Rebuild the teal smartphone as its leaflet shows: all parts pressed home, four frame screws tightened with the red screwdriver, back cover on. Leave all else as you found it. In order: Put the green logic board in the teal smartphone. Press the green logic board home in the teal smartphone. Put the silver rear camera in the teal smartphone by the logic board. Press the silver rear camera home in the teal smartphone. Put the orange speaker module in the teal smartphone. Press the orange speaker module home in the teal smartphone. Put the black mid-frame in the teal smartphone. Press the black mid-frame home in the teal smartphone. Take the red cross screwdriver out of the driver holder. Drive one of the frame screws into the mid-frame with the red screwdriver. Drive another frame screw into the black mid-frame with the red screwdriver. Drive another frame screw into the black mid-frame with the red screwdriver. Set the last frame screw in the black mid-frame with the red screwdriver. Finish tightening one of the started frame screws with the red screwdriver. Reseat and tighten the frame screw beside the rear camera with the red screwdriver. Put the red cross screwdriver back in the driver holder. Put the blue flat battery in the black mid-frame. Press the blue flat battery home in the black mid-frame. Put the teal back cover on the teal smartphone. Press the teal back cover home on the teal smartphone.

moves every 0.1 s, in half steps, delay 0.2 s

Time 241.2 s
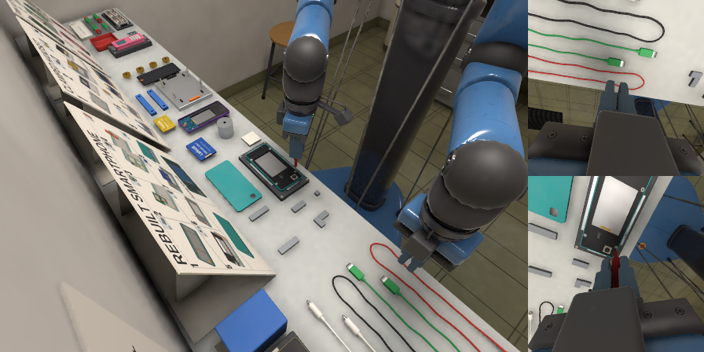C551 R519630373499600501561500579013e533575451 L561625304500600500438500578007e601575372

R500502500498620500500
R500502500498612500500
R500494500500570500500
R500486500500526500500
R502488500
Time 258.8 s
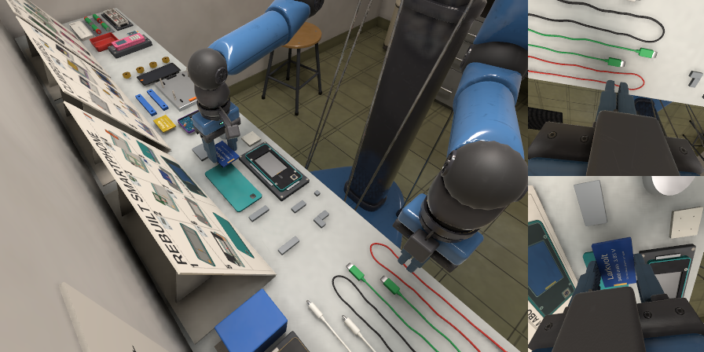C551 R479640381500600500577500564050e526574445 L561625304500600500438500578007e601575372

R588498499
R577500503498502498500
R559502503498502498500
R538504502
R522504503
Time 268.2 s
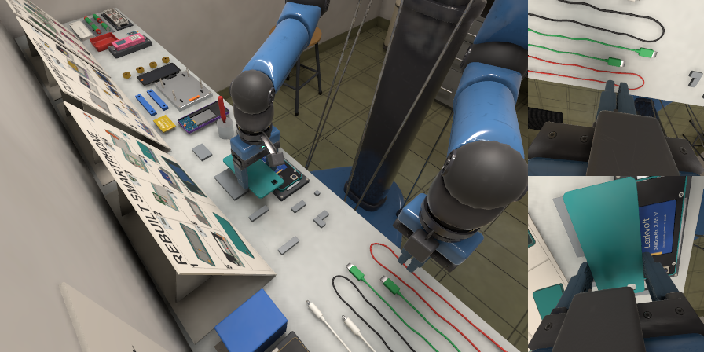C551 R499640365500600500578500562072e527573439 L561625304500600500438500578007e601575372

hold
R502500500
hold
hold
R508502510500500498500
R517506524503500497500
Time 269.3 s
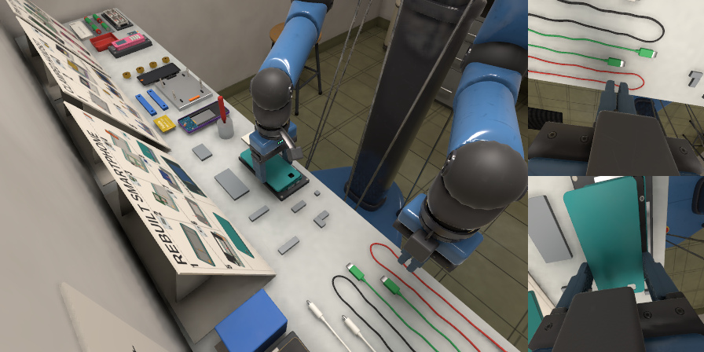C551 R507643372503600503578495562072e531574446 L561625304500600500438500578007e601575372

R500508500500500500500
R500504500
R502502502
R503502503498500500500
R503502503498500502500
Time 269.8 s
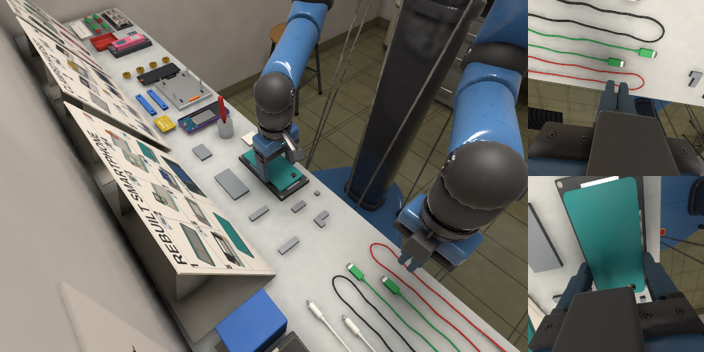C551 R508645373504600504579495562072e531574446 L561625304500600500438500578007e601575372

R502504502495500505500
R500506500493500505500
R500504500495500503500
R500500500
hold
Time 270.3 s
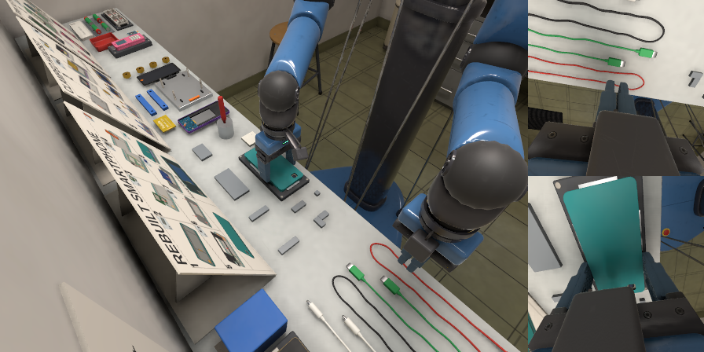C551 R508646374501600500579499562072e532574449 L561625304500600500438500578007e601575372

hold
R500500500500500500510
R500500500500500500506
hold
hold
R494496509
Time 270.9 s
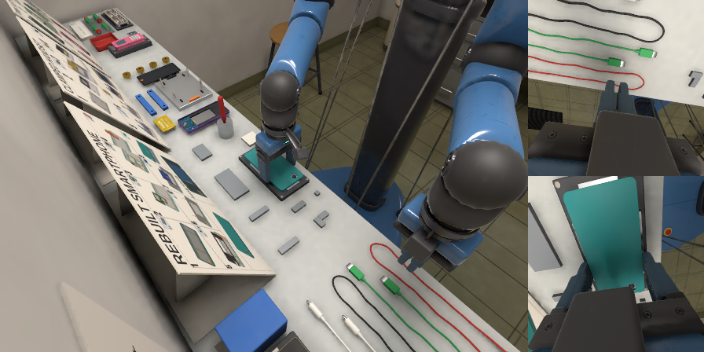C551 R508646374500600500579500562078e532574449 L561625304500600500438500578007e601575372

R483488523
R482488527
R491492514
R497498503
hold
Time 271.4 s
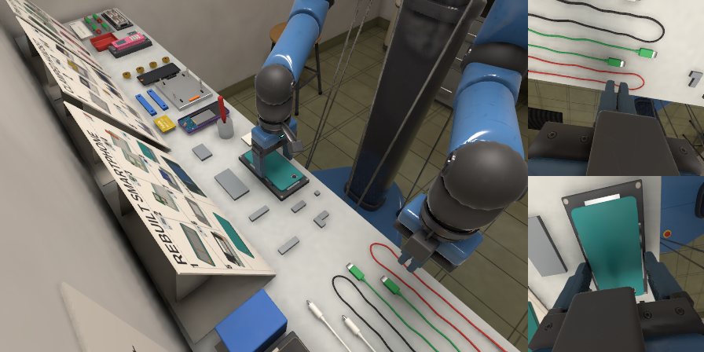C551 R505644378500600500579500562078e533575452 L561625304500600500438500578007e601575372

hold
hold
R500500500500500500462
hold
hold
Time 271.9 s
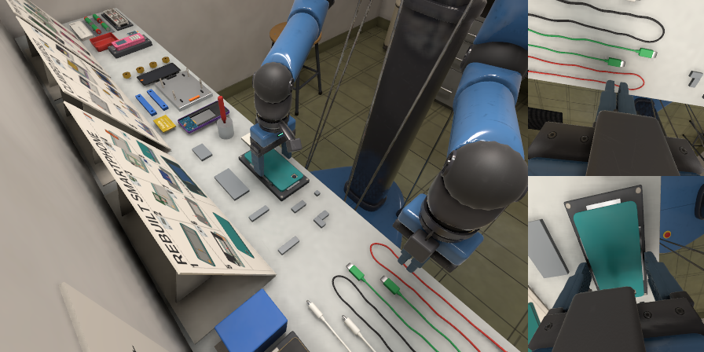C551 R505645378500600500579500562078e532575452 L561625304500600500438500578007e601575372

hold
hold
hold
hold
R500508500
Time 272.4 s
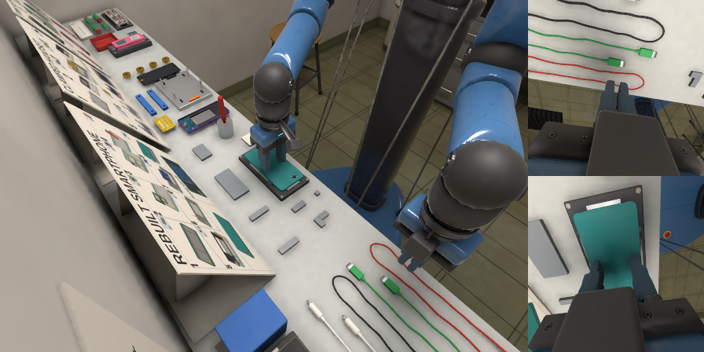C551 R505645378500600500579500562040e532575452 L561625304500600500438500578007e601575372

R500516500
R500518500
R502524502
R502526502
hold
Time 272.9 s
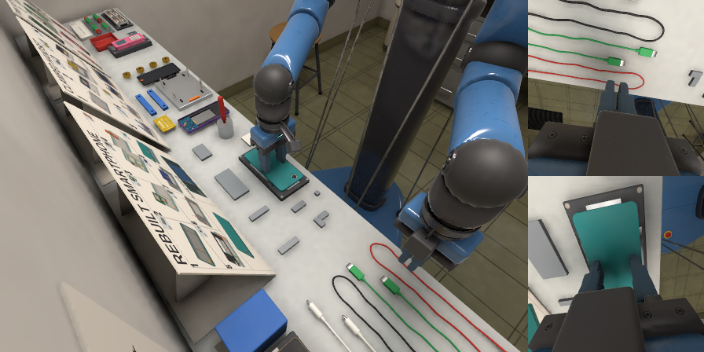C551 R505646378500600500579501562040e532574452 L561624304500600500438500578007e601575373

hold
R502506502500500500530
R501486504
R505456515
R507428526
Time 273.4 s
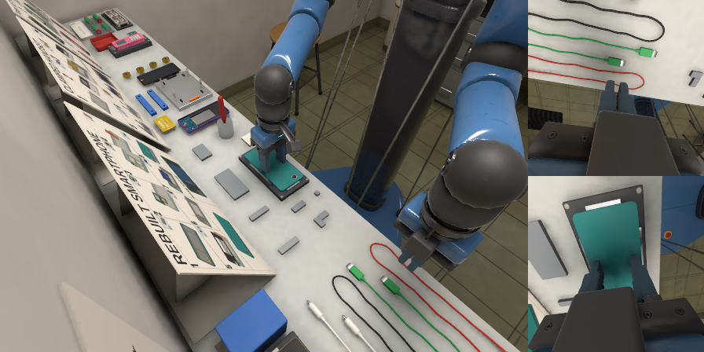C551 R505645378500600500579500562040e533575452 L561625304500600500438500578007e601575373

R510420537
R511422543
R509432541
R507446534
R505460526
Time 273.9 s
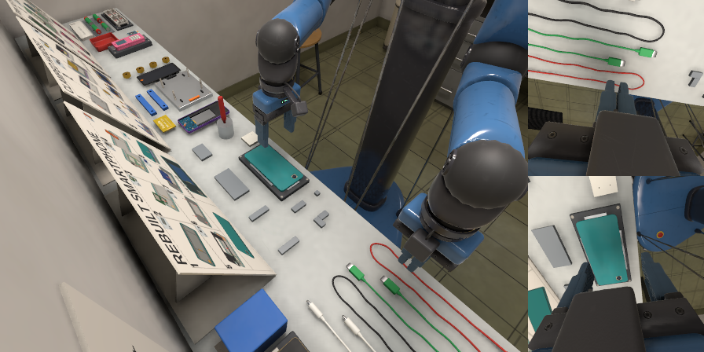C551 R508625388499600499579501562070e536575462 L561625304500600500438500578007e601575372

R504474517
R504486509
hold
hold
hold
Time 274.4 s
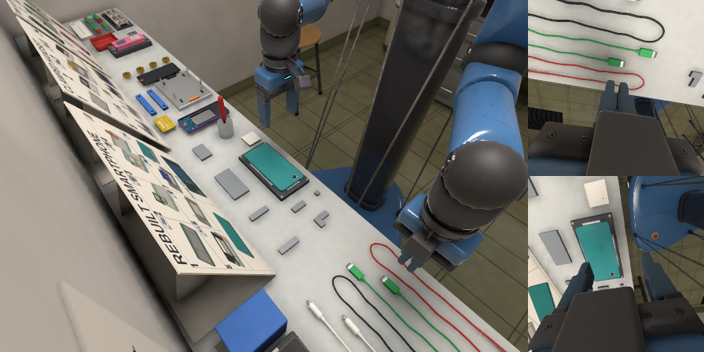C551 R509619392500600500579501562070e537575465 L561625304500600500438500578007e601575372

hold
hold
hold
hold
hold
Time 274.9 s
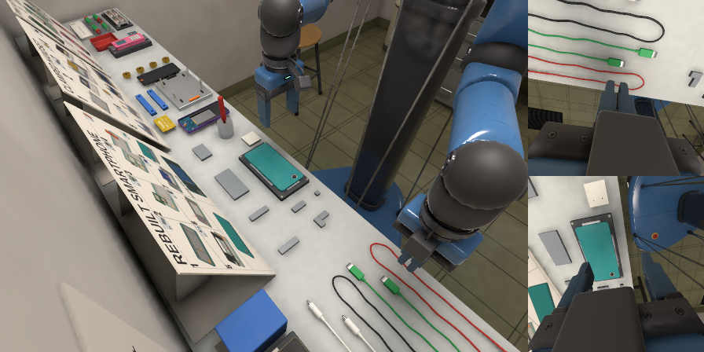C551 R509619392500600500579500562070e537575465 L561625304500600500438500578007e601575372

hold
hold
hold
hold
hold
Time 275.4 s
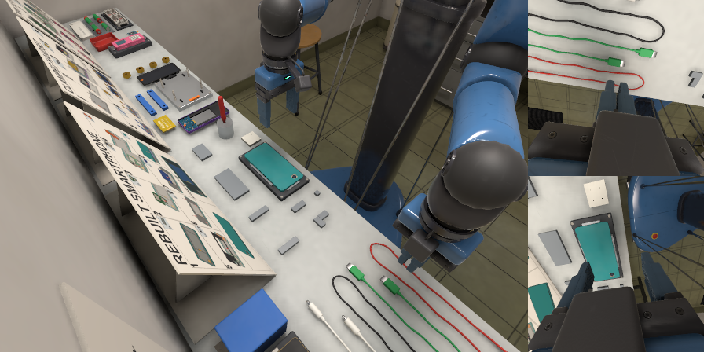C551 R509619392500600500579500562070e537575465 L561625304500600500438500578007e601575372

done
